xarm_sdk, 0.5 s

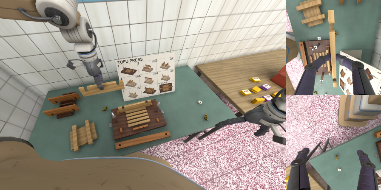R 330 -331 179, 0 0 -100, 0 100 0, 126, tips 0 -74 146, 0 74 147. L 370 293 247, 1 2 -100, 87 49 1, 6, tips 0 12 145, 0 -11 145. Base. Head 14 52. Camera 93 18 596, 60 15 -79, 25 -97 0
right.set_servo_cartesian([329.9, -331.2, 179.1, -179.8, 0.0, 180.0])
right.set_gripper_position(850)
right.move_thumb(0.0, -74.4, 146.1)
right.move_index(0.0, 73.7, 146.7)
left.set_servo_cartesian([369.9, 292.6, 247.5, 179.2, -0.6, 119.5])
left.set_gripper_position(39)
left.move_thumb(0.0, 11.6, 145.1)
left.move_index(0.0, -10.8, 145.5)
base.move(0.0, 0.0, 0.0)
head.move(14.2, 51.6)

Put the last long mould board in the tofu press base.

right.set_servo_cartesian([329.8, -331.6, 179.0, -179.8, 0.0, 180.0])
left.set_servo_cartesian([323.7, 172.3, 231.7, 179.3, -0.1, 119.5])
left.set_gripper_position(0)
left.move_thumb(0.0, -3.8, 137.8)
left.move_index(0.0, 11.4, 133.7)
base.move(0.1, 0.0, 0.0)
